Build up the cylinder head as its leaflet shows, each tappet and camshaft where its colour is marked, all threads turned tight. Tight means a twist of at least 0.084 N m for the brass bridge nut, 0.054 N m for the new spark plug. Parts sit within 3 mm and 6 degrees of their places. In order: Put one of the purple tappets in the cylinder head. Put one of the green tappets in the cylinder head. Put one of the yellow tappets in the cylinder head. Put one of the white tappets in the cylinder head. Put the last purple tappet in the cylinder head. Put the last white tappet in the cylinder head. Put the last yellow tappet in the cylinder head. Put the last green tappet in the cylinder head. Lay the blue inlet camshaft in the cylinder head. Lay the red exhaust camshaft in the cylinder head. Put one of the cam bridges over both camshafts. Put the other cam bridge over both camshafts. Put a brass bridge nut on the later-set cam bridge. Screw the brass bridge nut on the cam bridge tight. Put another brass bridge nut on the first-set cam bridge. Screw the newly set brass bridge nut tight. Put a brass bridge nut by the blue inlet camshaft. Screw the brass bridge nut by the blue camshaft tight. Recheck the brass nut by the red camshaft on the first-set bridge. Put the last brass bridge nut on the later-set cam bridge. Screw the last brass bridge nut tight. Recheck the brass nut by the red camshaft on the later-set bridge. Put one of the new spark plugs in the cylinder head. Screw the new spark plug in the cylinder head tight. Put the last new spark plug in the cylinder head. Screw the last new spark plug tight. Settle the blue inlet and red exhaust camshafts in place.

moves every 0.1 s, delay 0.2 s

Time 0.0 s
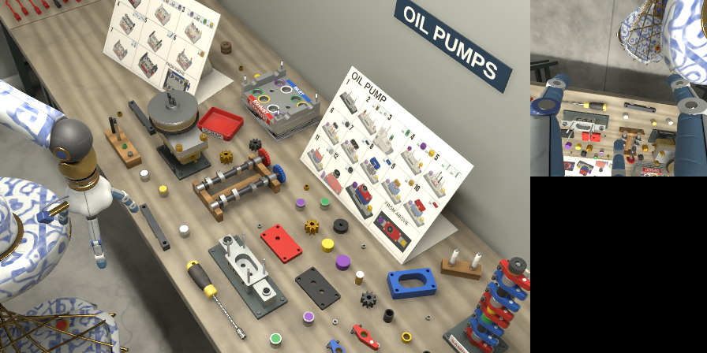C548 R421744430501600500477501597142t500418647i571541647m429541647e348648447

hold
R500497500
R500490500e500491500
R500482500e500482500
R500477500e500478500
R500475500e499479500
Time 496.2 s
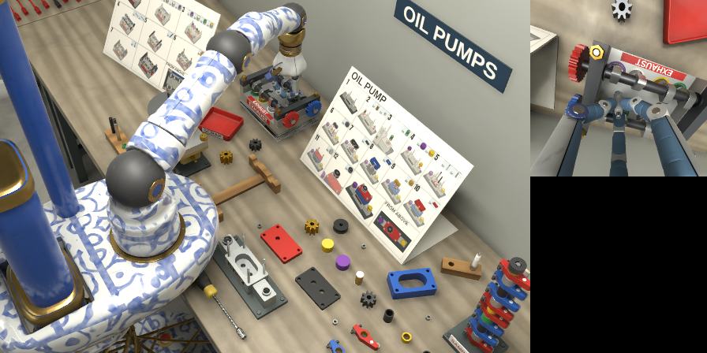C548 R520780579500600500472500596006t500489646i509506646m491506646e483693510

R500499500500555500500
R500499500500555500500
R500499500500554500500
R500499500500554500500
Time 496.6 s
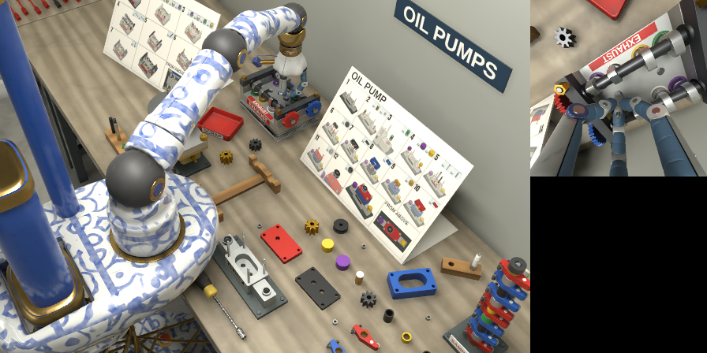C548 R520780579500600500553500585006t500489646i509505646m491506646e481694512

R500499500500555500500
R500499499500555500500
R500499500500555499500
R500500500499555500500
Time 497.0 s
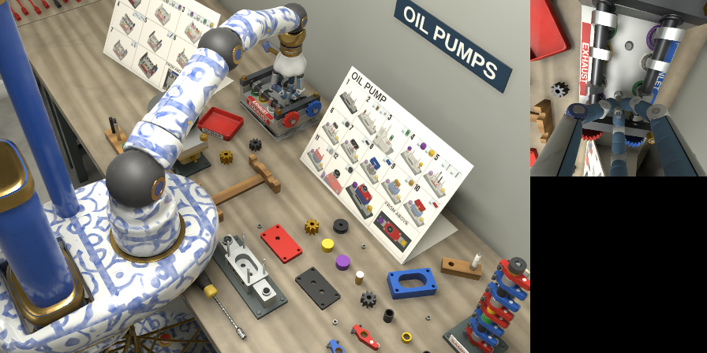C548 R520780579500600501599500517006t500489646i509505646m491506646e478694513

R500499500500555500500
R500499500500555500500
R500500500500555500500t500512493i485491490m514490490
R500500500500555500500e491503505
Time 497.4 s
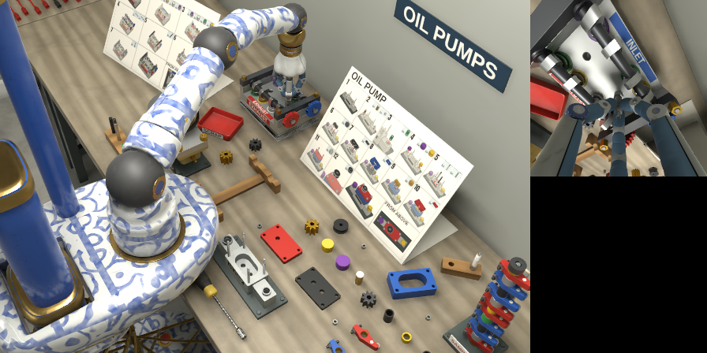C548 R520780579500600501578500438006t500489646i509506646m490506646e476694514

R500499500499554500500
R500499500499554500500
R500499500500553499500
R500499500500541499500
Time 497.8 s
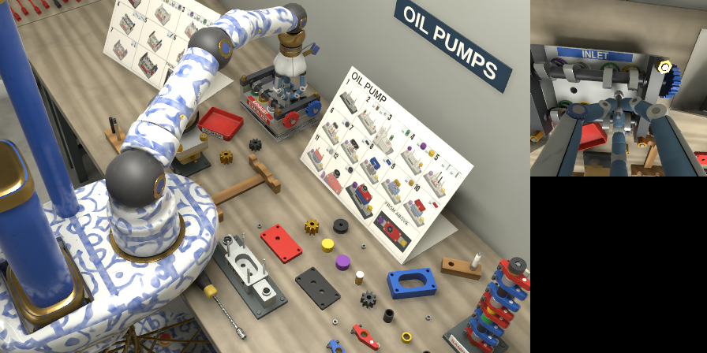C548 R520780579500600500506500400006t500489646i509505646m491506646e473696516

R500499500500527500500
R500499500500514500500
hold
hold
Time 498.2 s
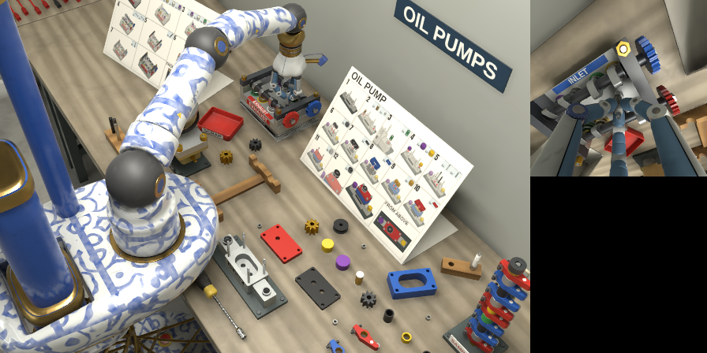C548 R520781579500600500453501412006t500489646i509505646m491506646e471696517

R500499500500499500500t500509495i489493493m510492493
R500499500500497500500t500503499i496498498m504497498
R500499500500490500500t500499500i501500500m499500500
R500499500500480500500t500499500i501500500m499501500
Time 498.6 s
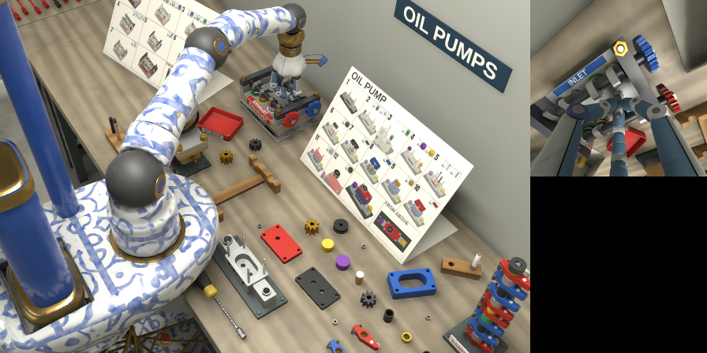C548 R520780579501600500453501412006t500489646i510506646m491506646e471696517

R501500500500465500500t500498500i501500500m498501500
R500500500500452500500t500498499i502500499
R500500500500447500500t500497499i502501499m498502499
R500500500500446500500t500498500
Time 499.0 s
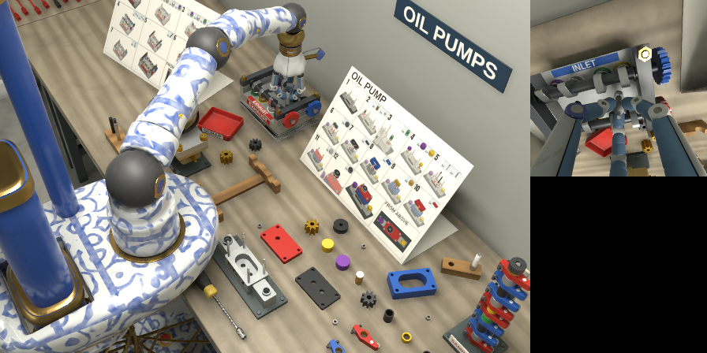C548 R520780579501600500492500400011t500487646i511507647m488507646e472696516

R500499500500446501500i502501500m499501500
R500499500500446501500t500499501m499500501
R500499499501445500500m499500501
R500500499501445500500i501501501m499500501
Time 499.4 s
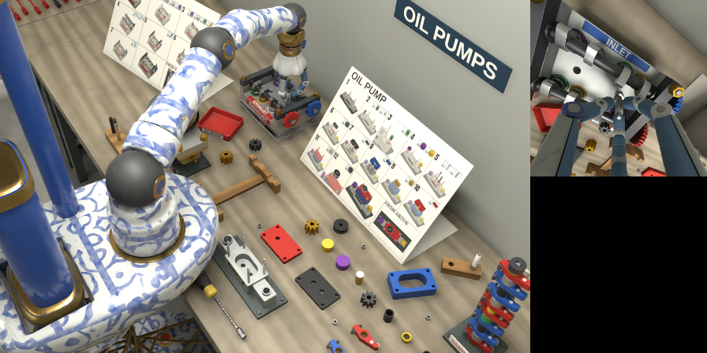C548 R520780579500600500569500427015t500484646i514508646m487508646e474695515

R500500500500446500500t500499500
R500500500500446500500
R500500500500445500500
R500499499500445500500
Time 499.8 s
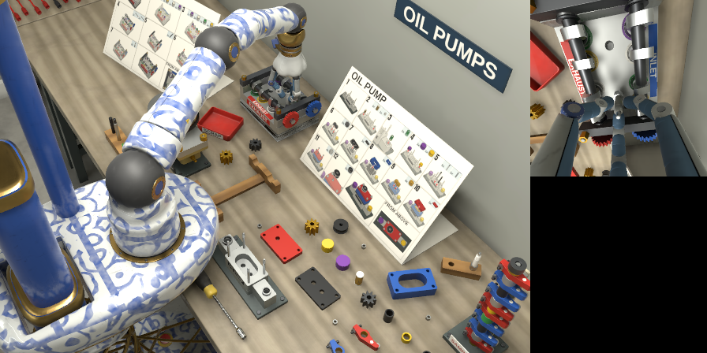C548 R520780579500600501600499502017t500483646i515509647m486508647e477694514

R500500500500445500500
R500500500500445500500
R500500500499445500500
R499499500499446500500
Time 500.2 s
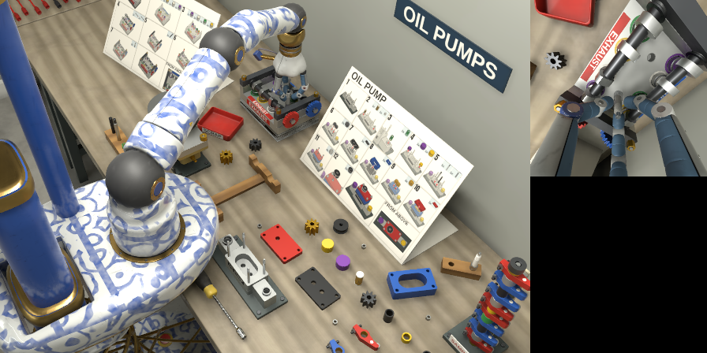C548 R520780579501600501564499577018t500483646i515509647m486508647e479693512

R500499500500446501500
R500500499500446501500
R500500499500445500500
R499500500500446500500
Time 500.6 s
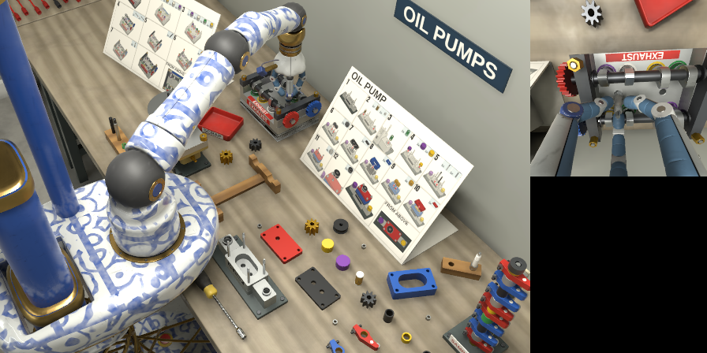C548 R520780579500600500486500599018t500483646i515509647m486508647e482694511

R500500500500446500500
R500500500500445500500
R500499500500445500500
R500499500500446501500
